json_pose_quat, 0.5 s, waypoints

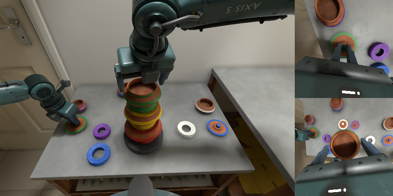R 430 0 260, 40 10 -91, 25 -97 0, 101. L 496 282 33, 19 -8 -98, -38 -92 0, 18. Base. Camera 113 -3 492, 74 -3 -67, -4 -100 0
{"right": {"position": [0.430, 0.000, 0.260], "rotation": [0.026, -0.969, -0.123, -0.211], "gripper": 0.101}, "left": {"position": [0.496, 0.282, 0.033], "rotation": [0.019, 0.975, -0.194, 0.103], "gripper": 0.018}, "base": [0.000, 0.000, 0.000]}

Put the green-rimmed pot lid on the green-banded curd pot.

{"right": {"position": [0.431, -0.001, 0.271], "rotation": [0.026, -0.970, -0.120, -0.211]}, "left": {"position": [0.495, 0.281, 0.044], "gripper": 0.000}}
